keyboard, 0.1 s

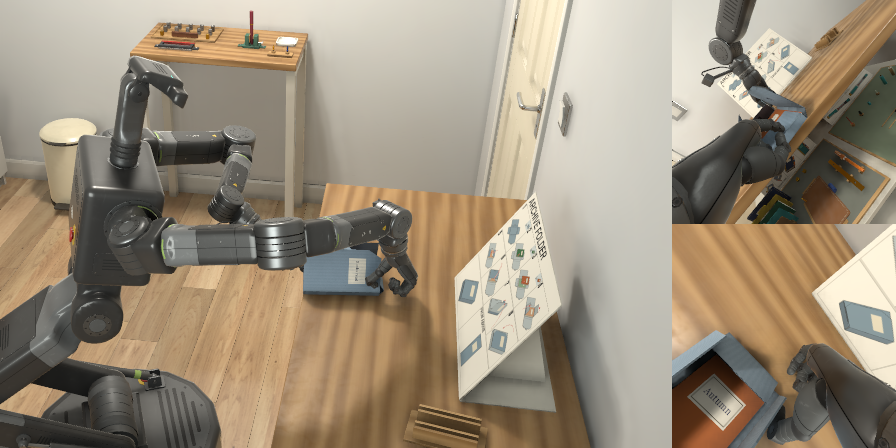R 161 1081 1436, -44 90 -5, 87 44 23, 29, tips 16 16 107, 16 76 107, 6 44 74, -10 40 66, -21 39 60. L -69 1094 1528, 38 92 -6, -84 37 40, 0, tips 33 -78 95, 29 -113 120, 5 -40 64, -10 -38 59, -22 -38 55. Base. Camera 1098, 2 53 85, 100 -5 0

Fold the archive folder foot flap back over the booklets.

R> x1 L> d2 f1 w7
